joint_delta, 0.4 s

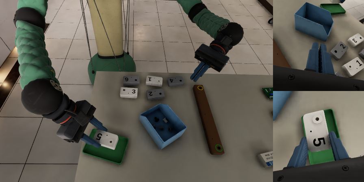R joints 64 10 -41 51 -115 75 -43, 1088 -20 74, 24 53 -81, 91 -41 0, 41. L joints 35 41 -20 91 -95 61 -39, 923 339 131, 54 -70 -47, -79 -61 0, 3. Torso joints 693. Camera 1284 53 569, -59 11 -80, 13 99 4

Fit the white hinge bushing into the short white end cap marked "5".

R494499497481501484490490 L500500500500500500500503
